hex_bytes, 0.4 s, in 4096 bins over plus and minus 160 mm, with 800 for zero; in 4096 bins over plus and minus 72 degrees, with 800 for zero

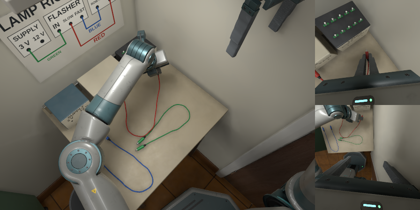R 227 374 362, 0 100 0, 83 0 56, 128. L 3 739 523, 19 90 39, 93 -29 22, 11. Base. Camera 813, 1 90 44, 100 -1 0

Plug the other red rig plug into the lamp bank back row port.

8008008008008008000009668799737E591755FFFF800800800
